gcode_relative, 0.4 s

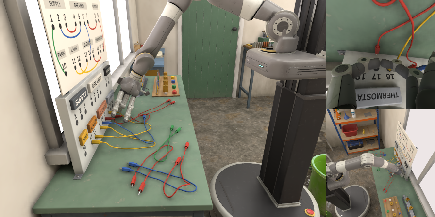R 788 -47 46, 53 13 -84, -14 99 7, 0, tips 0 -13 158, 30 122 160, 0 9 160, -30 124 158. Camera 623 925 479, -5 -91 -41, -100 7 -4

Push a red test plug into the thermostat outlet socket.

G91 G1 X13.6 Y-1.5 Z-0.7
M100 (thumb) 0.0 12.3 -9.4
M100 (index) 0.0 -6.5 5.4
M100 (middle) 0.0 -21.3 -15.7
M100 (ring) 0.0 -7.0 6.2
